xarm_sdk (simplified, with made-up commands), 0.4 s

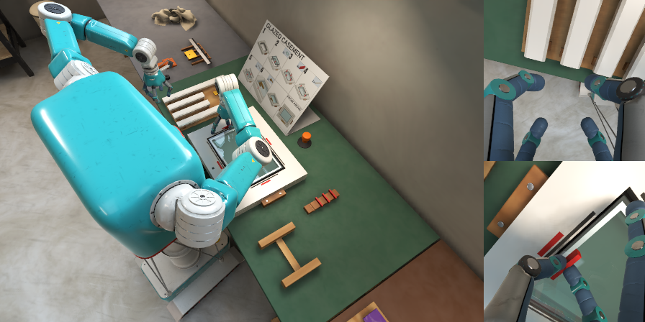R 421 86 72, 1 0 -100, -21 -98 0, 0, tips 0 -6 122, 79 0 121, 0 7 123, -75 0 122. L 292 389 105, 1 -1 -100, 75 -66 1, 58, tips 0 36 123, 35 0 123, 0 -36 123, -35 0 123. Base. Camera -37 -491 967, 36 39 -85, 74 -67 1
right.set_servo_cartesian([420.8, 85.9, 72.1, 179.9, -0.4, -12.4])
right.set_gripper_position(0)
right.move_thumb(0.0, -6.4, 122.5)
right.move_index(79.1, 0.0, 120.6)
right.move_middle(0.0, 7.1, 122.7)
right.move_ring(-75.2, 0.0, 122.2)
left.set_servo_cartesian([292.2, 389.0, 104.5, 179.4, 0.0, 48.3])
left.set_gripper_position(391)
left.move_thumb(0.0, 35.7, 123.0)
left.move_index(35.1, 0.0, 123.3)
left.move_middle(0.0, -35.7, 123.4)
left.move_ring(-35.2, 0.0, 123.4)
base.move(0.0, 0.0, 0.0)

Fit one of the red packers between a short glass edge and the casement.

right.set_servo_cartesian([420.2, 84.6, 71.7, 180.1, 0.0, -12.4])
right.move_thumb(0.0, 4.2, 115.9)
right.move_index(78.8, 0.0, 120.8)
right.move_middle(0.0, -8.2, 113.3)
right.move_ring(-75.1, 0.0, 122.2)
left.set_servo_cartesian([293.1, 387.6, 105.2, 179.5, 0.0, 48.3])
left.set_gripper_position(390)
left.move_thumb(0.0, 35.4, 123.7)
left.move_index(35.4, 0.0, 123.3)
left.move_middle(0.0, -35.2, 123.5)
left.move_ring(-35.6, 0.0, 123.5)
base.move(-2.1, -0.1, 0.1)
